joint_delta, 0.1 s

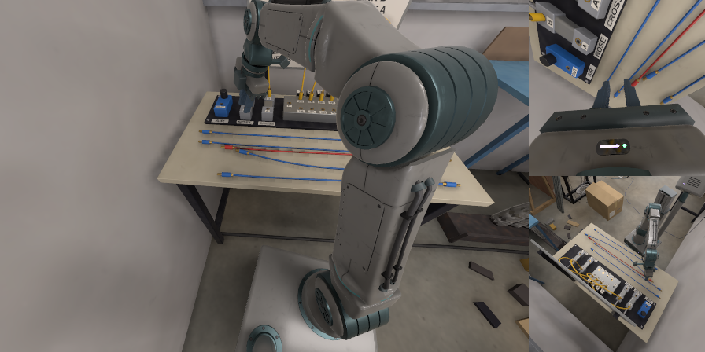R joints -29 16 8 80 9 67 79, 492 354 142, 12 32 -94, -69 -65 -31, 25. Torso joints 250. Base. Camera -4 168 454, 59 14 -79, 24 -97 0

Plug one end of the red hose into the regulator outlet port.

R507484506538561497543500
